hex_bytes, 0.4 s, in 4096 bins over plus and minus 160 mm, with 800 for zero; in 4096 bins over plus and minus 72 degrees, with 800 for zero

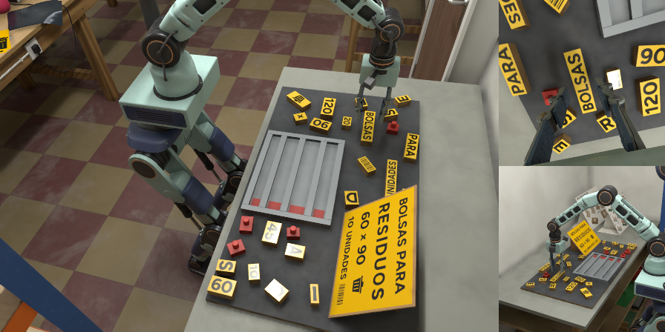R 294 786 868, 0 100 0, -96 0 28, 48. Base. Camera 869, -6 75 66, 100 8 0

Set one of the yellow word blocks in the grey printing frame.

7F67F08BF8047F2800A60800800800
